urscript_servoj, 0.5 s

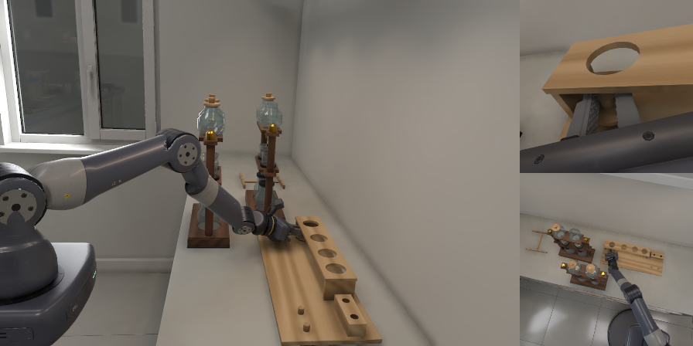R joints -39 88 44 -138 30 -32, 728 441 863, 91 30 -29, 31 -95 0, 20. Torso joints 574. Base. Camera 435 -723 1399, 12 95 -28, 99 -10 5
servoj([-0.6774, 1.5292, 0.7615, -2.4049, 0.5266, -0.5575])
rq_move(209)
set_torso([0.574])
set_base([0.000, 0.000, 0.0000])

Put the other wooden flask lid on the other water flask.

servoj([-0.7189, 1.3944, 1.0767, -2.5084, 0.6851, -0.3963])
rq_move(227)
set_base([0.000, 0.000, -0.0001])
